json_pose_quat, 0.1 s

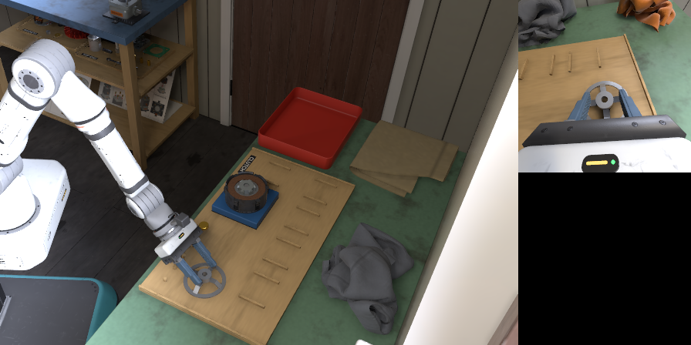R 598 -194 50, 63 -38 -67, -52 -86 0, 52. Base. Camera 683 -1056 1188, 3 73 -68, 100 1 5
{"arm": {"position": [0.598, -0.194, 0.050], "rotation": [0.109, 0.880, -0.245, 0.391], "gripper": 0.052}, "base": [0.000, 0.000, 0.000]}

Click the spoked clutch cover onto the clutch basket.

{"arm": {"position": [0.598, -0.194, 0.047]}}
